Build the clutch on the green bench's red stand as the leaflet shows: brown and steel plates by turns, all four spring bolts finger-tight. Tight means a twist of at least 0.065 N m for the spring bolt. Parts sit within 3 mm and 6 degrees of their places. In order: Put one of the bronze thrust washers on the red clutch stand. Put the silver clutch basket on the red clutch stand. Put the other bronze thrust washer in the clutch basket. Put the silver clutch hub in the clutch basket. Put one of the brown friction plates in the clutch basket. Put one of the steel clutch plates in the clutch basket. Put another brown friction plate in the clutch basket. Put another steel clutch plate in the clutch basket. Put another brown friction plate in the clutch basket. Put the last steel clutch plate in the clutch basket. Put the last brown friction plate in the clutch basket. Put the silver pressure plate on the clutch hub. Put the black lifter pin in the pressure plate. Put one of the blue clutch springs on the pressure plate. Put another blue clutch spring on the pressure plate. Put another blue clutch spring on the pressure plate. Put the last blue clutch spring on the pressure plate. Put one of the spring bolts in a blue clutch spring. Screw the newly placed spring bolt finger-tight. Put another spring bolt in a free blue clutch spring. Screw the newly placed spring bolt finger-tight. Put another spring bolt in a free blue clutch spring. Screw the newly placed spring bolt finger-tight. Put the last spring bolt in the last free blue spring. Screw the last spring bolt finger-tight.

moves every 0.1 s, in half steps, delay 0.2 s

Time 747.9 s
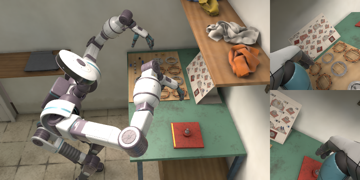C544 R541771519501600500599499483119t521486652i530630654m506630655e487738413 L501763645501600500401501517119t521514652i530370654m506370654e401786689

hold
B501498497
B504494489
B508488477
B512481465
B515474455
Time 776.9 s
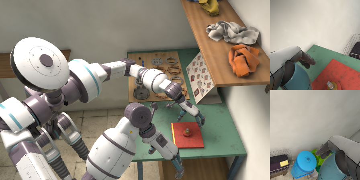C544 R520721378501600500575499434119t521486652i530630654m506630655e425723328 L573808494506600495408507538119t521514652i534370654m509370654e472773595

hold
L501498498500500500500
hold
hold
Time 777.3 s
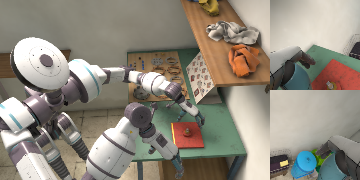C544 R520721378501600500575499434119t521486652i530630654m506630655e425723328 L573808494506600495408507538119t521514652i534370654m509370654e469784589

hold
Le495518488
Le487552464
Le481578442
Le481586429
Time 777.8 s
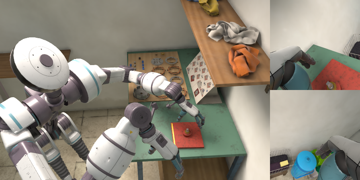C544 R520721378501600500575499434119t521486652i530630654m506630655e425723328 L573808494506600495408507538119t521514652i534370654m509370654e469785589

Le482582423
L498502499e483578416
Le486572411
Le489568409
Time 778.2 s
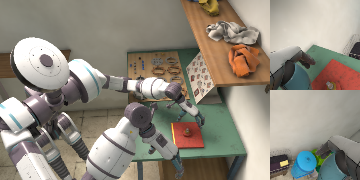C544 R520721378501600500575499434119t521486652i530630654m506630655e425723328 L573808494506600494408508538119t521514652i534370654m509370654e465802575

L501500498502500501500e494562404
Le495554402
L499500497e495548398
Le496544396
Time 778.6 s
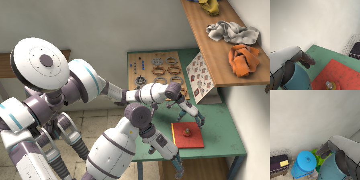C544 R520721378501600500575499434119t521486652i530630654m506630655e425724328 L573808495506600494408508538119t521514652i534370654m509370654e462816557

Le499538395
Le503530395
L501500498e504524394
L501500498502500501500e507518393
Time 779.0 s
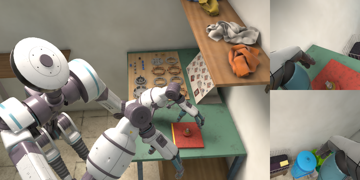C544 R520721378501600500575499434119t521486652i530630654m506630655e425723328 L573808494506600494408508538119t521514652i534370654m509370654e461827530

L501502503500500500500
hold
L500500500
hold
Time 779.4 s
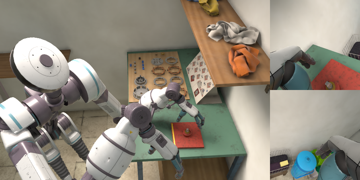C544 R520721378501600500575499434119t521486652i530630654m506630655e425723328 L573808494506600495408508538119t521514652i534370654m509370654e461827529

hold
L495500509
L489502521
L479504541500492500500e475506509
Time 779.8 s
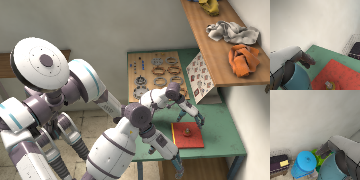C544 R520721378501600500575499434119t521486652i530630654m506630655e425723328 L573808494506600494408508538119t521514652i534370654m509370654e461827529

L470506557501484503500e464510508
L457506573501474503500e451512508
L452506583501468503500e443514509
L447508583501464503500e442516503
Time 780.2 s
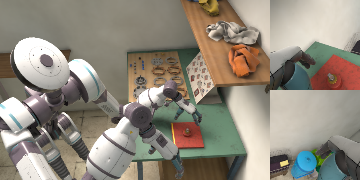C544 R520721378501600500575499434119t521486652i530630654m506630655e425723328 L568809504506600495405507531119t521514652i534370654m509370654e454829532

L449506580501462503500
L452506574501460503500
L452506570503460504500
L452506565503460504500e449500528
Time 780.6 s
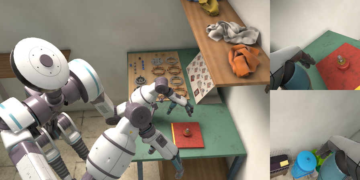C544 R520721378501600500575499434119t521486652i530630654m506630655e425724328 L559810518506600495401506509119t521514652i534370654m509370654e445831532

L453504563503460504500e448496538
L453506563503460504500e452494536
L453506559501462503500e453492538
L453506559503462504500e452490545
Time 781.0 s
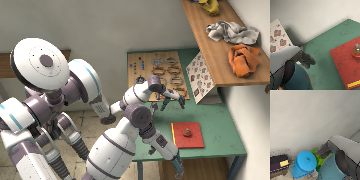C544 R520721378501600500575499434119t521486652i530630654m506630655e425723328 L549811532505600497402504481119t521514652i534370654m509370654e434832535

L453504559503460504500e454486553
L451504558501460503500e454484548
L450504557501462503500e452482552
L450504557501462503500e456486531
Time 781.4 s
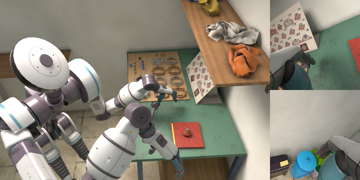C544 R520721378501600500575499434119t521486652i530630654m506630655e425723328 L540812544504600498411503455119t521514652i534370654m509370654e424830543

L447506558503462504500e459486530
L444506559501460503500e456484531
L441506561501460503500e459488522
L439504565501462503500
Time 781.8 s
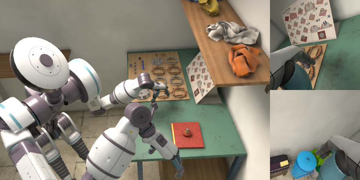C544 R520721378501600500575499434119t521486652i530630654m506630655e425724328 L527814558503600499429501430119t521514652i534370654m509370654e412826552

L434506565503462504500
L433506564503464504500
L434506560501468503500
L440506554501478503500e460494495
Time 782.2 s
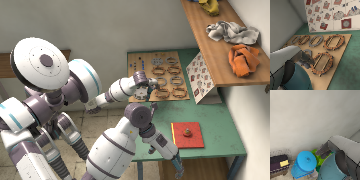C544 R520721378501600500575499434119t521486652i530630654m506630655e425723328 L516815569502600499447501415119t521514652i534370654m509370654e406826551

L447504549501486503500e459492501
L457502539501492503500e462490503
L466504530
L475502521
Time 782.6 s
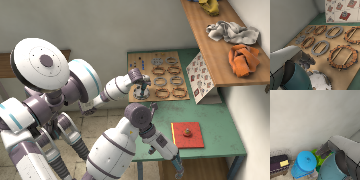C544 R520721378501600500575499434119t521486652i530630654m506630655e425724328 L504816581501600500463500407119t521514652i534370654m509370654e398825550

L484502514
hold
L499502502
hold
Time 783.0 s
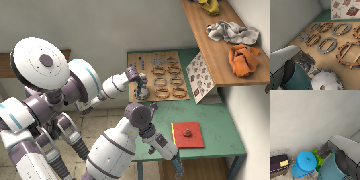C544 R520721378501600500575499434119t521486652i530630654m506630655e425723328 L498816586500600500464500407119t521514652i534370654m509370654e392824549

hold
hold
L500500500500514500500
L500498500500528500500
L497498501500536500500
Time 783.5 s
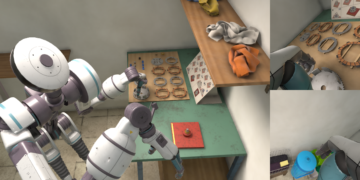C544 R520721378501600500575499434119t521486652i530630654m506630655e425723328 L498816586500600500464500407119t521514652i534370654m509370654e392824549

L497498501500538500500
L499500502498538499500
L502500501499538497500
L502500501499538497500
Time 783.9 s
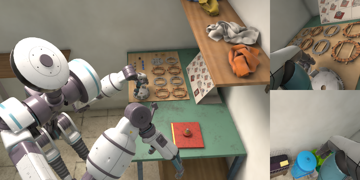C544 R520721378501600500575499434119t521486652i530630654m506630655e425723328 L498816586499600500445500417119t521514652i534370654m509370654e385820552

L500498500498538499500
L499498502498538499500
L499498502498538499500
L499500502498536499500
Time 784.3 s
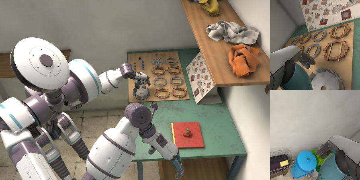C544 R520721378501600500575499434119t521486652i530630654m506630655e425723328 L498816585500600500424500435119t521514652i534370654m509370654e377814557

L500498500499532497500
L500500500499520497500
hold
L500500500500502500500
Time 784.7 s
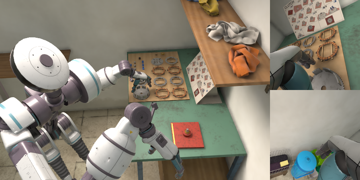C544 R520721378501600500575499434119t521486652i530630654m506630655e425723328 L498816586500600500410500457119t521514652i534370654m509370654e370808563

hold
hold
L500510500
L500520500498500499500
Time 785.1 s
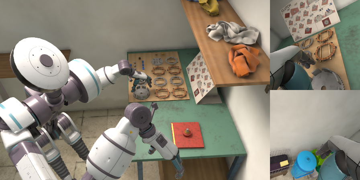C544 R520721378501600500575499434119t521486652i530630654m506630655e425723328 L498816585500600500409500459119t521514652i534370654m509370654e370807563

L500530500
L500532500
L499530502
L499522502
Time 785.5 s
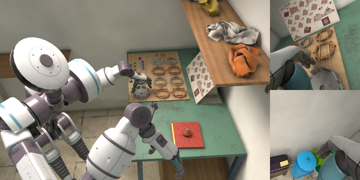C544 R520721378501600500575499434119t521486652i530630654m506630655e425723328 L498819585501600500409500459119t521514652i534370654m509370654e369808561

L500514500
hold
L500502500
Lt500494502i500502501m500502500
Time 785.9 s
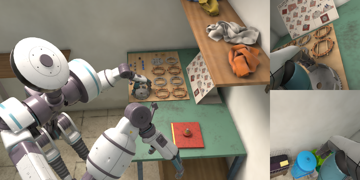C544 R520721378501600500575499434119t521486652i530630654m506630655e425723328 L498824586501600499409500459119t521514652i534370654m509370654e368809558

Lt500491502i500505501m500505500
Lt500496501
Li500501500m500505500
Lt500497501i499502501m500501500
Lt500487503i499506502m500504501
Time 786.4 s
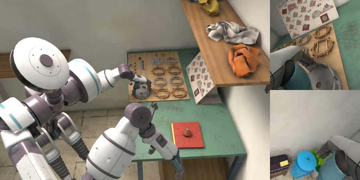C544 R520721378501600500575499434119t521486652i530630654m506630655e425723328 L498824586501600500409500459117t521511653i534373654m509373654e368809558

Lt500478504i499511503m500508501
Lt501471504i499515503m500512501
hold
hold
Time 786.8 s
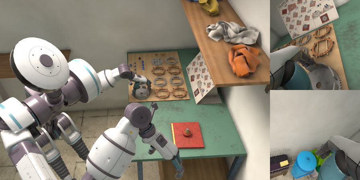C544 R520721378501600500575499434119t521486652i530630654m506630655e425723328 L498824586501600500409500459114t522509653i534373655m509375655e368809558

hold
L502498501t500473503
L502494501
L500484500
L500470500
L500452500
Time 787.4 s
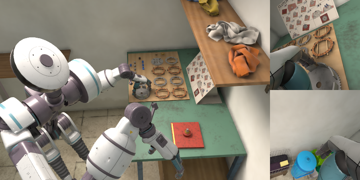C544 R520721378501600500575499434119t521486652i530630654m506630655e425723328 L499824586500600500409500459113t521508653i534373654m509375655e368809559

L500444500
L500458500
L501480498
hold
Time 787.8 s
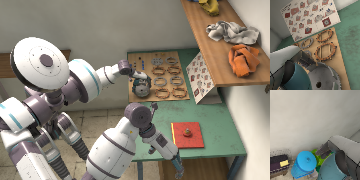C544 R520721378501600500575499434119t521486652i530630654m506630655e425723328 L498815586501600500409501459113t521508653i534373654m509375655e370807563

hold
hold
Le486480518
L499496502e477460535
Le473448547
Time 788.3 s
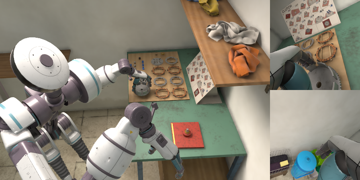C544 R520721378501600500575499434119t521486652i530630654m506630655e425723328 L499814586501600500409500459113t521508653i534373654m509375655e370806564

Le473446547
Le474444545
Le481458531
hold
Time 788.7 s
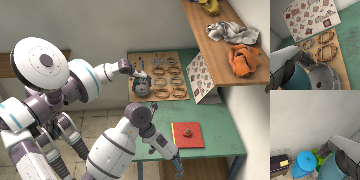C544 R520721378501600500575499434119t521486652i530630654m506630655e425724328 L498814586500600500409500459113t521508653i534373654m509375655e366797573

hold
L500498500
hold
hold
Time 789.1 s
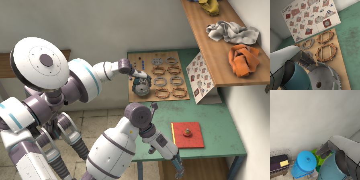C544 R520721378501600500575499434119t521486652i530630654m506630655e425723328 L498814586500600499409500459113t521508653i534373654m509375655e364792576

L508496493
L516494482
L531494467500504500500
L545494453500508500500
L559492439500512500500
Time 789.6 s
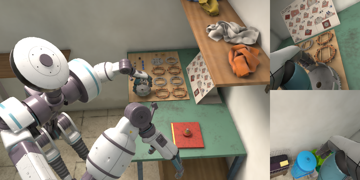C544 R520721378501600500575499434119t521486652i530630654m506630655e425723328 L501813583501600499409500459113t521508653i534373654m509375655e366793577

L569490428501516498500
L575488422500520500500
L576488420500522500500
L575486417500524500500
